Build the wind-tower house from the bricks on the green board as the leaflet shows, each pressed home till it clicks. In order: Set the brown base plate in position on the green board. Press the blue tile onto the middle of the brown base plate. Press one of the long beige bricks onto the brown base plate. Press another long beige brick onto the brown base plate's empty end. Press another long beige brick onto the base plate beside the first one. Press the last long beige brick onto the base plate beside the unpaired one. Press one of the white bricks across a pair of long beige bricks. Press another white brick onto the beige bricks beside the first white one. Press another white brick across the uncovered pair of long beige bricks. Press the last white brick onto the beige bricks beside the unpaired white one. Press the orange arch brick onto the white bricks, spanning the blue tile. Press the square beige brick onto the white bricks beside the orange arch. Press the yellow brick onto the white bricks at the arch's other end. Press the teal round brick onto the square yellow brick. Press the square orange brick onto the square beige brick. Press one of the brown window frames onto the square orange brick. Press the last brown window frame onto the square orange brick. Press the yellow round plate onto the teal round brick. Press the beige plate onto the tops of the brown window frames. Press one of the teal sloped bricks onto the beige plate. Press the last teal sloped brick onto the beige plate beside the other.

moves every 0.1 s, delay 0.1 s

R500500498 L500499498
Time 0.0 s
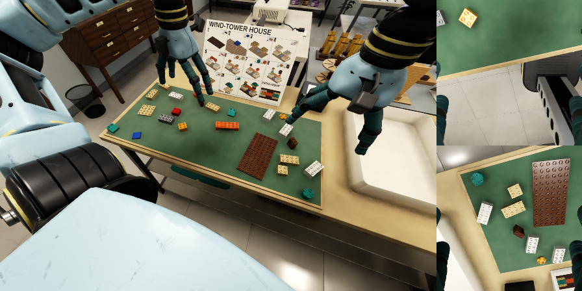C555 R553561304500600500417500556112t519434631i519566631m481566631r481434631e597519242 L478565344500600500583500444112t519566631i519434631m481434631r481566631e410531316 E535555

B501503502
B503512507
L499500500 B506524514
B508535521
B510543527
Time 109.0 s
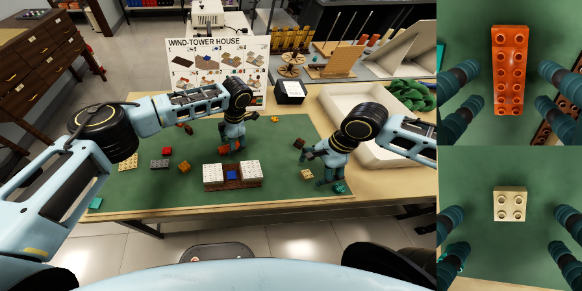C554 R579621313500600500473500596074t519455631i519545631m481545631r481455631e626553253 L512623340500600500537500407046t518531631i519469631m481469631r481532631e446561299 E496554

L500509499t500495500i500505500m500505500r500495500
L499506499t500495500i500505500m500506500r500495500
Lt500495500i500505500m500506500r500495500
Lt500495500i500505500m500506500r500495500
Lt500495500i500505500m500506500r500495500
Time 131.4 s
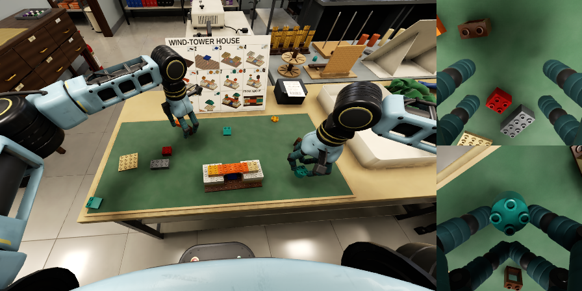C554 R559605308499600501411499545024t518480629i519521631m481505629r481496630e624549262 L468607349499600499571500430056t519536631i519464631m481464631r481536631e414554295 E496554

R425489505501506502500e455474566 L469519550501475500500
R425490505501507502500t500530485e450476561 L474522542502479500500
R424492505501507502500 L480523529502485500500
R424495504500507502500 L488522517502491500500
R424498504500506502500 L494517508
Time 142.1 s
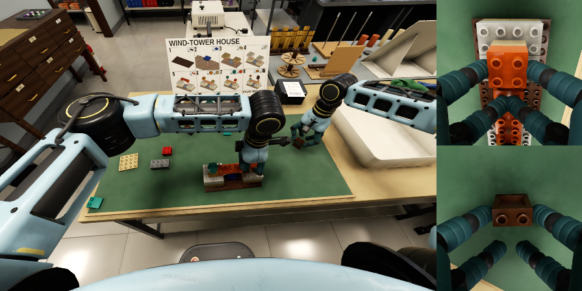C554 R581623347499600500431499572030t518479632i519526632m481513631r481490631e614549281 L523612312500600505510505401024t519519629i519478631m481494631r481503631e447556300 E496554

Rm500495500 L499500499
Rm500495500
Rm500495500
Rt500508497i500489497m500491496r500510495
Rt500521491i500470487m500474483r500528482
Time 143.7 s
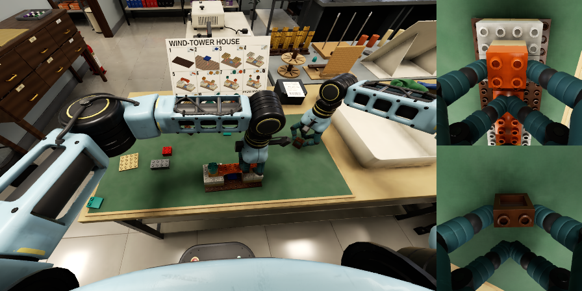C554 R581623347499600500431499572024t519483630i519524631m481505630r481496631e614549281 L523612312500600505510505401024t519518629i519478631m481494631r481503630e447556300 E496554

L499501499
L499500499
hold
hold
hold
R499496499 L499500499t500484494i500527489m500525485r500475484
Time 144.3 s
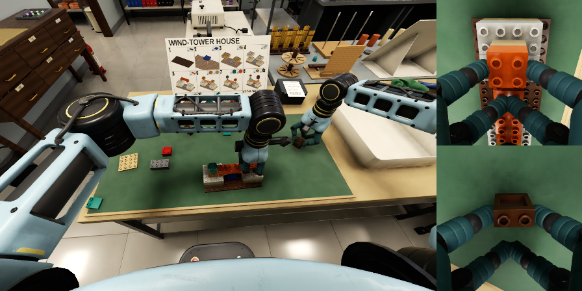C554 R581623347499600500431499572024t519483630i519524631m481505630r481496631e614549280 L523611312500600504510504401024t519519629i519478631m481494631r481503631e447556300 E496554

R499492499 L499498499t500501500i500501500m500499500r500499500
R498486498500499500500 L499493499t500502500i500498500m500498500r500502500
R496480497500498500500 L499488500500501500500t500504500i500496500m500496500r500504500
R490476493500495500500t499530484i501452467 L495482503500505500500t500510500i500490499m500485499r500515499
R483473489500492500500 L490480508500512500500t500521501i500481499m500473500r500529500e493488501
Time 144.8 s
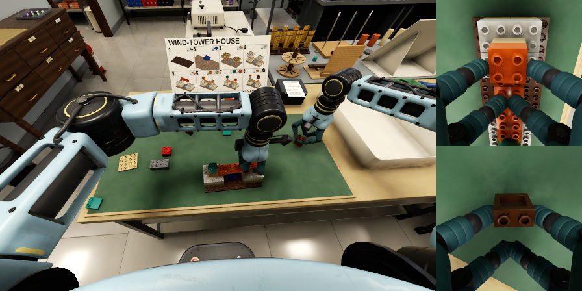C554 R580619346499600500430499571024t519483630i519524631m481505630r481496631e615548279 L522609312500600504509504401032t519522629i519475631m481491631r481507631e447555300 E496554

R474472484500487500500 L483482515500522500500t500515501i500487500r500527500
R467472481501484500500 L476486523500531500500t500506501i500496500
R462474478501481500500 L469490530499541500500
R459475476501480500500 L463494537499549501500
R457476474500479500500 L459497541500555501500
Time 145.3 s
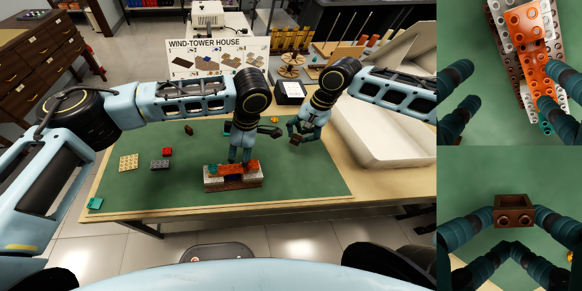C554 R570609340499600502417499556024t518483630i519524631m481505630r481496631e615546278 L515604320501600503472504404058t519537631i519463631m481465631r481535631e441553300 E496554

R456478473500478501500 L457500543500558501500
R455480473500478501500 L456503544500560501500
R454482472500477501500e490490511 L456505545500561501500
R454484472500477501500e488489513 L456507545500561501500e486500498
R454486472500477501500e485488515 L456509545500561501500
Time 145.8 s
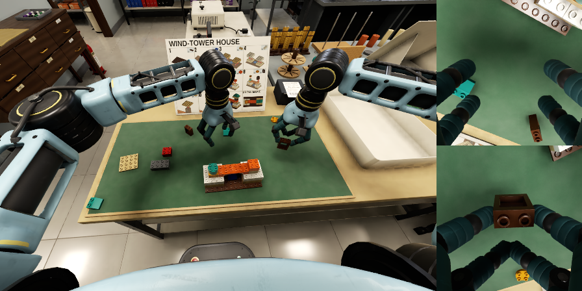C554 R552600330498600502404498529024t518483630i519524631m481505630r481496631e613542280 L498604338502600501412502453057t519537631i519464631m481464631r481536631e431553299 E496554

R454488472500477501500 L456511544501560501500
R455491473500477502500 L456513543501559501500
R458494475500479502500 L459515540501556501500
R463498478500482502500 L463516536501551501500
R470503482500485501500 L469518530502542501500
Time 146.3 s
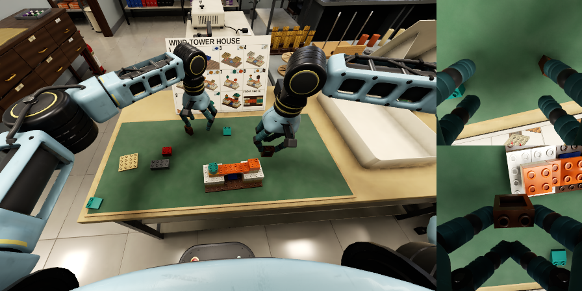C554 R535596320496600502400496499024t518483630i519524631m481505630r481496631e608538286 L481609355502600499405502531056t519537631i519464631m481464631r481536631e428554299 E496554

R478508486500489501500 L475518524502534501500
R486511491500493501500 L483517516502524501500
R492511494 L490515510501515501500
R497508497 L495510504501508501500
R499504498
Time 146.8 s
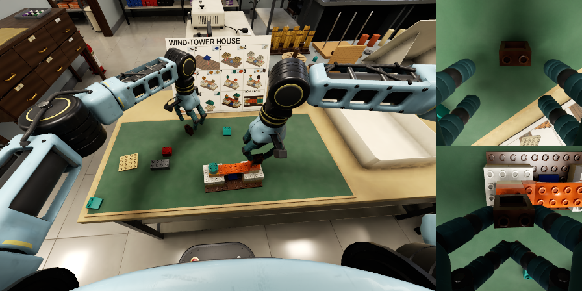C554 R528599315495600502401496487024t518483630i519524631m481505630r481496631e603538291 L473616363501600499424501565056t519537631i519464631m481464631r481536631e431557299 E496554

hold
L499501499
Rt500529485i501452466
hold
hold
hold
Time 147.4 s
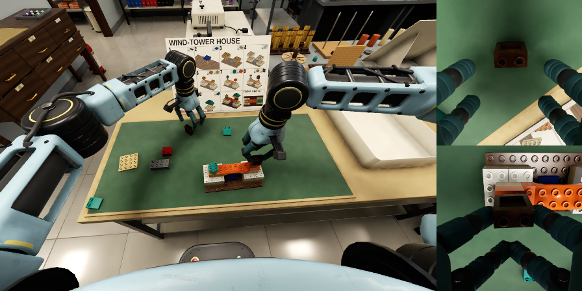C554 R528600315495600502401495487024t518483630i519523631m481505630r481496631e603538291 L473617364500600500426500567056t519537631i519464631m481464631r481536631e431558299 E496554

L500499498
R500500499
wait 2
R500501499499501499500 L499506499501498500500t500495500i500505500m500505500r500495500
R501503499498503499500 L498512500501496500500
R500504499 L498516499500496500500t500495500i500505500m500505500r500495500
R500504499 L498515499500497500500t500495500i500505500m500505500r500495500
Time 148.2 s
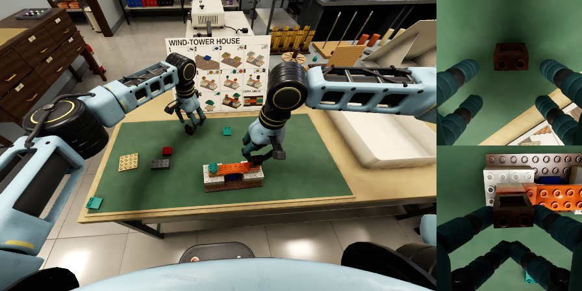C554 R528601315496600500401496489024t518483630i519523631m481505630r481496631e603539291 L473619364500600500424500565049t519533631i519467631m481468631r481532631e431558299 E496554

R499503499 L499511499t500495500i500505500m500505500r500495500e504502500
L500507499t500495500i500505500m500505500r500495500
R500501499 L500503499t500495500i500505500m500505500r500495500
R501501499 Lt500495500i500505500m500505500r500494500
Lt500495500i500505500m500505500r500494500
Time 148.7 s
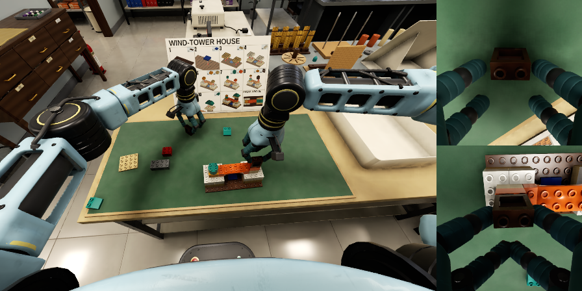C554 R528602315496600500401496490024t518483630i519523631m481505630r481496631e603539291 L473623364500600500423500563036t519525631i519474631m481474631r481526631e432560299 E496554

R500501499 Lt500495500i500505500m500505500r500494500
R500503499 Lt500495500i500505500m500505500r500494500
R500505499 Lt499500500i500500499m500505500r500494500
R500506499 Lt500501500m500505500r500494500
R500506499 Lm500505500r500494500
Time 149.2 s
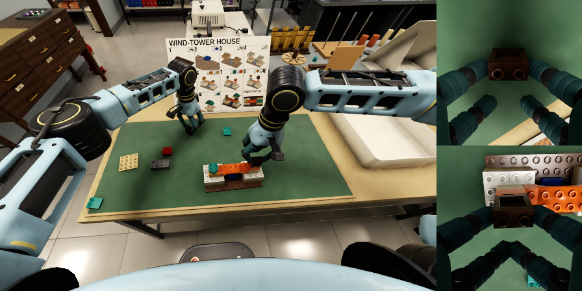C554 R529603315496600500401496490024t518483630i519523631m481505630r481496631e603540291 L473623364500600500423500563030t519522631i519476631m481481631r481517631e432560299 E496554

Lm500505500r500494500
Li500499501m500505500r500494500
R500502499 Lm500505500r500494500
R500500499 Lm500505500r500494500
Lm500505500r500494500
